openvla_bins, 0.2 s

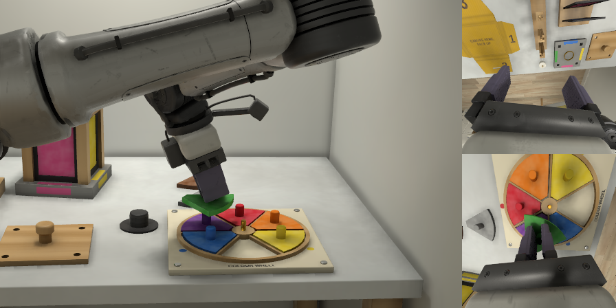R -27 51 1043, 30 88 36, 27 28 -92, 12. L -568 -162 965, -1 96 29, 98 6 -17, 94. Camera 420, 3 -96 -28

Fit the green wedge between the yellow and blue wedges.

140 132 113 127 177 143 0 128 128 128 128 128 128 255
